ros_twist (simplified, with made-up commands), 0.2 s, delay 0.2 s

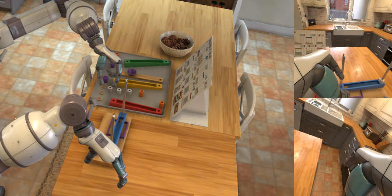R 777 -553 288, 0 0 -100, 87 -50 0, 119, tips 21 -14 152, 30 130 154, 6 130 155. L 735 -24 231, 0 -57 -82, -100 1 0, 19, tips 21 -31 153, 22 -86 155, 9 -54 93. Base. Camera 816 -1385 1345, 6 75 -65, 99 3 12

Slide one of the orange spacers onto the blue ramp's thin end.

right_twist: {linear: {x: 0.000, y: 0.000, z: 0.000}, angular: {x: 0.00, y: 0.00, z: 0.00}}
right_gripper: {position: 0.119}
right_thumb: {thumb_x: 0.000, thumb_y: 0.000, thumb_z: 0.000}
right_index: {index_x: 0.000, index_y: 0.000, index_z: 0.000}
right_middle: {middle_x: 0.000, middle_y: 0.000, middle_z: 0.000}
left_twist: {linear: {x: 0.136, y: 0.182, z: 0.079}, angular: {x: 0.00, y: 0.01, z: -0.05}}
left_gripper: {position: 0.019}
left_thumb: {thumb_x: 0.000, thumb_y: 0.000, thumb_z: 0.000}
left_index: {index_x: 0.000, index_y: 0.000, index_z: 0.000}
left_middle: {middle_x: 0.000, middle_y: 0.000, middle_z: 0.000}
cmd_vel: {linear: {x: 0.000, y: 0.000}, angular: {z: 0.00}}
